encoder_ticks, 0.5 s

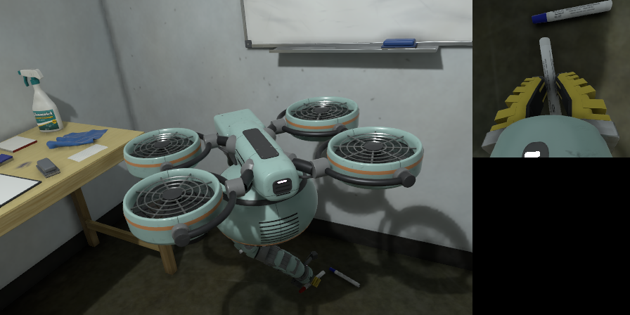R joints 110 -6 19 19 84 -15 -79, 139 -202 57, 25 -55 -80, -91 -42 1, 13. Torso joints 13. Camera -1059 260 1273, 88 -16 -44, -24 -96 -13
3301,1977,2267,2269,3001,1873,1144,13,13

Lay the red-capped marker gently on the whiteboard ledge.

3304,1979,2264,2268,2999,1872,1136,11,59
